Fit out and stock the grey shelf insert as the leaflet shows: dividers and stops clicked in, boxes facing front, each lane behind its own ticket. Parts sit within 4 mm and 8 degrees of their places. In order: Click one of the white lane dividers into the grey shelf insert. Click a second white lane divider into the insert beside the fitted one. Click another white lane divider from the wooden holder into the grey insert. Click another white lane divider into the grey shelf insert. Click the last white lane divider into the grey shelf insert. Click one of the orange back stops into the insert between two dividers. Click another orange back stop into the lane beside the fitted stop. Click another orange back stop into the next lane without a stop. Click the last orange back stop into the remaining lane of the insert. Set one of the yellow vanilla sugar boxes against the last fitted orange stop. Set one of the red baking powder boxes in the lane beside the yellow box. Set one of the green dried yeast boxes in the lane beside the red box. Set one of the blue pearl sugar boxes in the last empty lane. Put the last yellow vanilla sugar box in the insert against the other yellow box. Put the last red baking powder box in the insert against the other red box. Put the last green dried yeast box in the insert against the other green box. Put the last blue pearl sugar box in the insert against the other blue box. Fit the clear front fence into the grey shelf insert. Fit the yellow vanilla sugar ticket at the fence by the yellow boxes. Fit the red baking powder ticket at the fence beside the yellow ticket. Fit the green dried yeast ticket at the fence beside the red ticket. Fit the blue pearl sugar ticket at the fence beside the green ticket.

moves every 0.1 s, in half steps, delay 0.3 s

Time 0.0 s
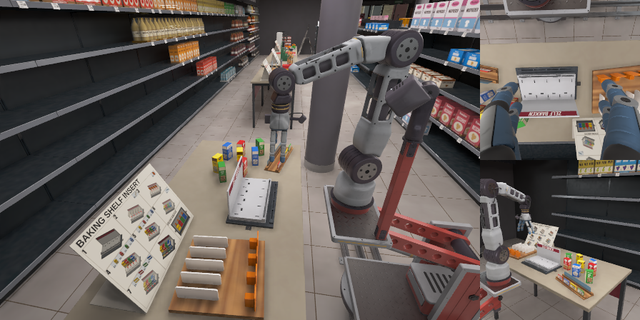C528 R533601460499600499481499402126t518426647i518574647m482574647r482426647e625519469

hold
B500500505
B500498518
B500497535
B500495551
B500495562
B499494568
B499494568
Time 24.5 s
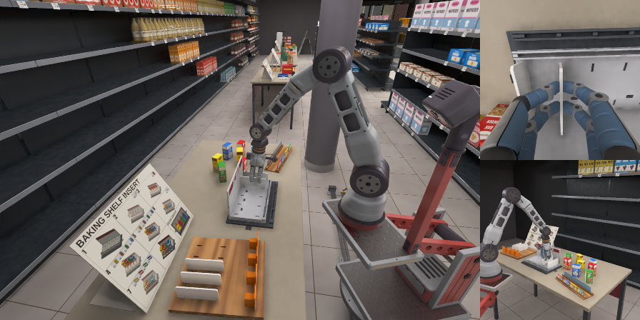C528 R513660500490600500481498402000t519496645i518508646m482508646r482495646e575529468

R500500500500500502500
R498504500
hold
hold
hold
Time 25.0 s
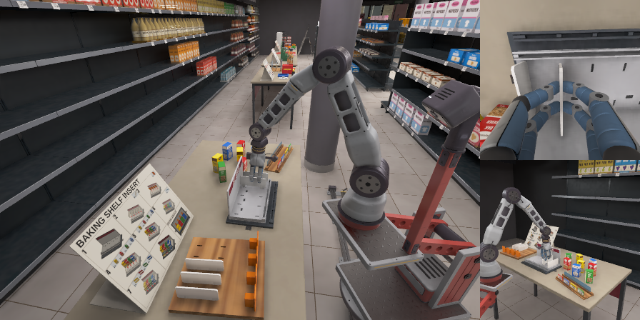C528 R513660500491600500481498402000t519496645i518508646m482508646r482495646e575529468

hold
R496504501502500504500
R496506501503500506500
hold
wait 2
R498510502503500510500
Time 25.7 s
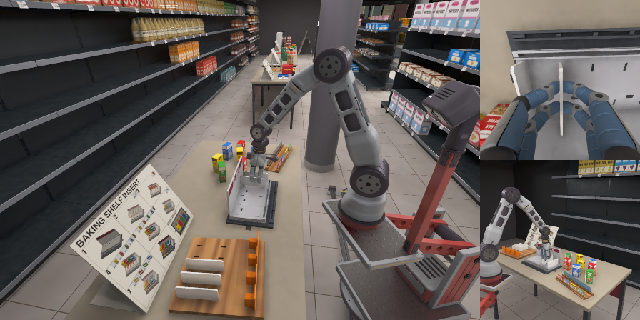C528 R513660499489599501481499402000t519496645i518508646m482508646r482495646e576529468

R500516502504498518500
R500518502504498516500
R498522500
R496528501
R496530501
R496534499
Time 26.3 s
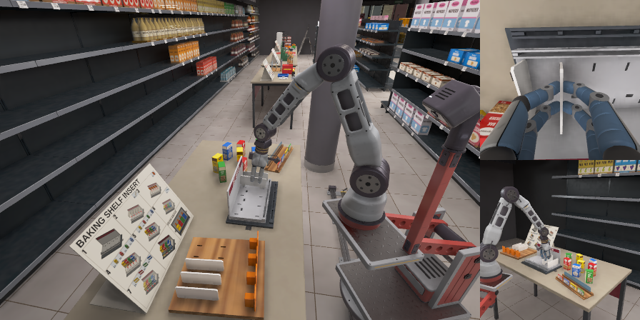C528 R513660500483599502482499402000t519496645i518509645m482508646r482495646e578528468

R498538496
R498500500500500502500
hold
hold
hold
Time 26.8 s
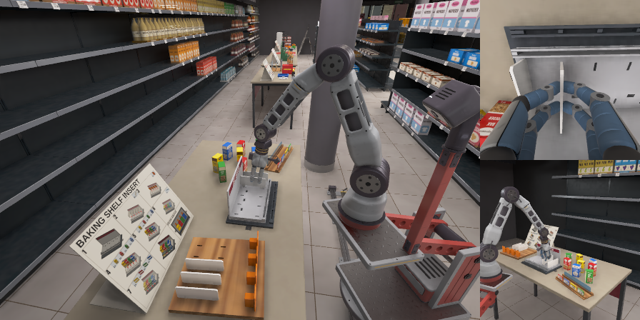C528 R513661500483598503482500402000t519497644i518509645m482508646r482495646e578528468

hold
hold
R496504499503502506500
R496506499
hold
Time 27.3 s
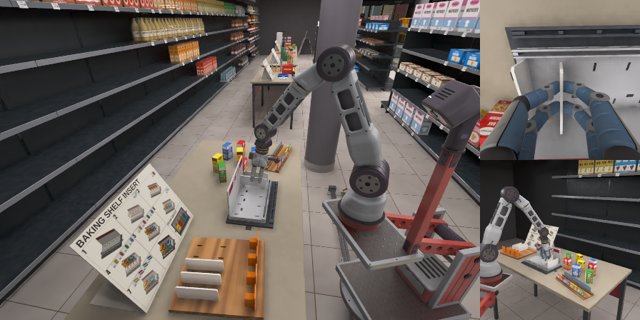C528 R513660500483598502482499402000t519496645i518509646m482508646r482495646e578528468

hold
R494510499501500506500
R494514497501500510500
R494518497504500512500
R494520497503500510500
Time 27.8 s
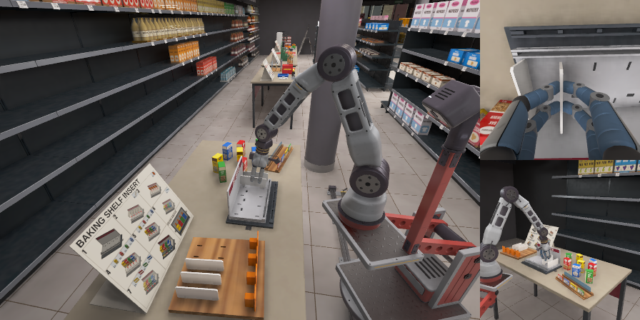C528 R513660500482598504481500402000t519496645i518509645m482508646r482495646e579528467

R494524499
R494528499
R492532499
R498502500500500500500
hold
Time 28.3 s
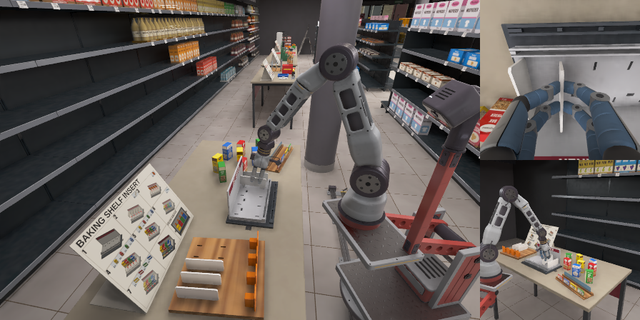C528 R513660500477597505482501402000t519496644i518509645m482508646r482495646e580527467

hold
hold
hold
hold
R496508499501500504500
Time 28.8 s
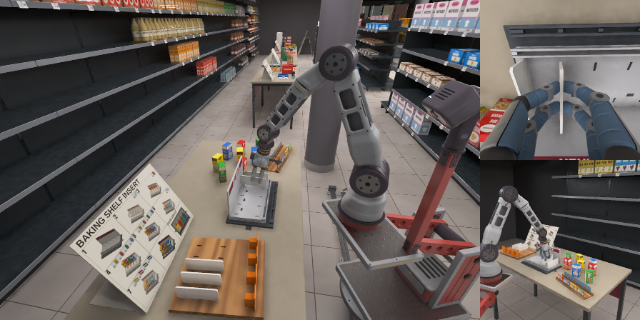C528 R513660500478598505482501402000t519496645i518509645m482508646r482495646e580527467

R494510499
R494510499
hold
hold
R494510499498498502500
R496508502496498497500
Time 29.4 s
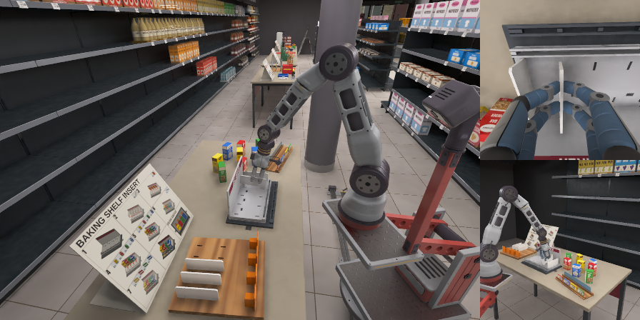C528 R513660499478597505482501402000t519496645i518509645m482508646r482495646e580527467

R497504506493498489500
R499504504492498487500
R498506502
R500510500
R502512500
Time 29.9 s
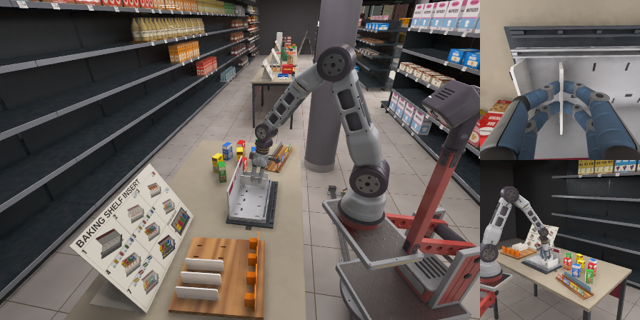C528 R513660500483599501483498401000t519496645i518509646m482508646r482495646e579528468

R502516500
R502520498
R501524496
R501526496
R503530496
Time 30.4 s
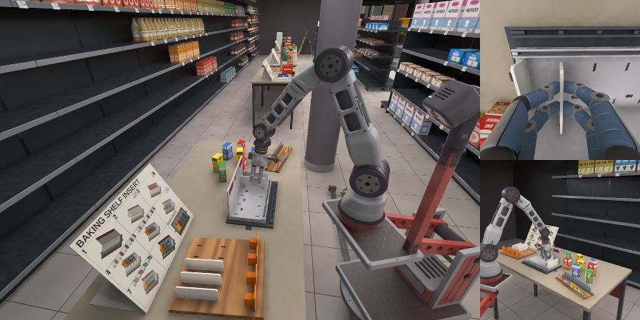C528 R513661500485599500483497401000t519496645i518509646m482508646r482495646e577529469

R503532496
R498500500
hold
hold
R498504500
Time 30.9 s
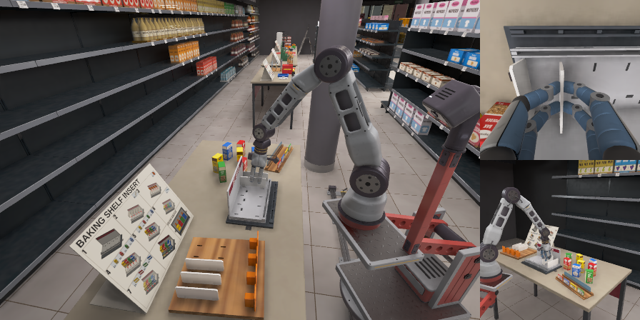C528 R513661500485599500483497401000t519496644i518509645m482508646r482495646e576529469

hold
hold
R502496500
R504490501
R504492501500500500500
hold
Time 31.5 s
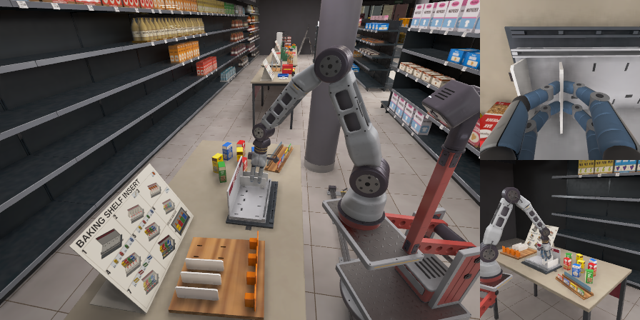C528 R513661500485599500483497401000t519496645i518509646m482508646r482495646e577529469

hold
hold
R499500496
R497502494500502498500
R497504492498502496500
R499508494498500496500
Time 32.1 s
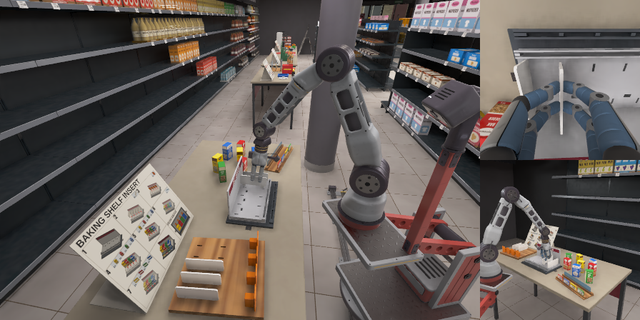C528 R513659500485599500483497401000t519496645i518509646m482508646r482495646e578528468

R500508498
R500510500
R500510500
R500514500
R500518502
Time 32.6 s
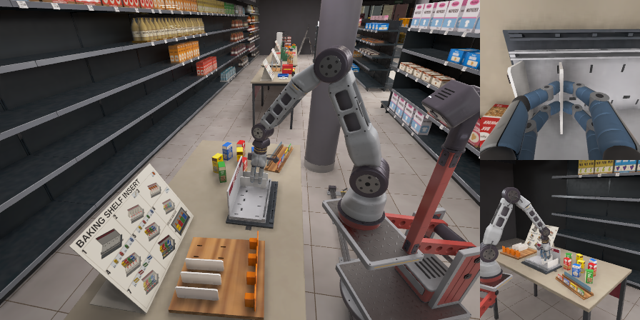C528 R513661499487599499483497402000t519496645i518509646m482508646r482495646e576529469

R502520504
R502524502
R500528500
R498500500
R500500500
hold
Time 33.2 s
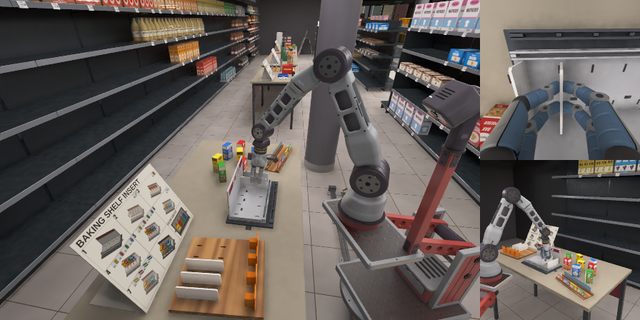C528 R513661499487599499482496402000t519496645i518509645m482508645r482495646e576529469

hold
hold
hold
R502496498
R501492496
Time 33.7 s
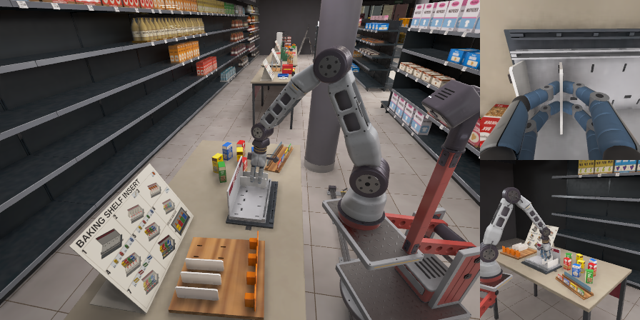C528 R513661499488599499483496402000t519496645i518509646m482508645r482495646e576529469

R501492496
hold
hold
hold
R500498502502500498500
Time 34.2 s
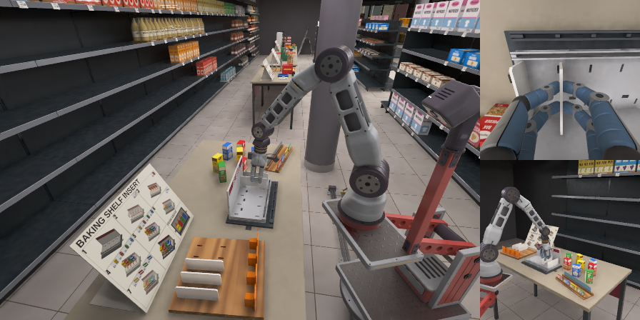C528 R513660499488599499483496402000t519496645i518509646m482508645r482495646e577529468

R499496504503500496500
R499500504503500496500
R500506502
R502510500
R502510500
R500512500
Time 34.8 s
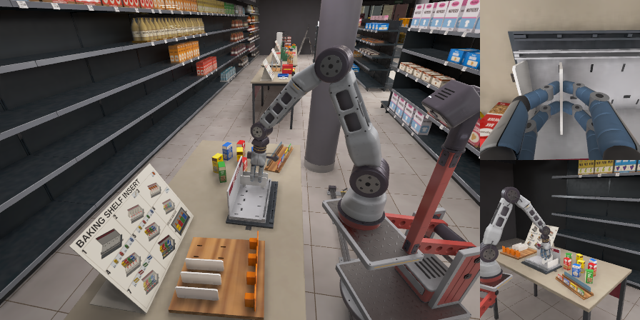C528 R513659499490599500483499402000t519496645i518509646m482508645r482495646e577529468

R500512500
R500512500
R500508500
R500508500
R500510500
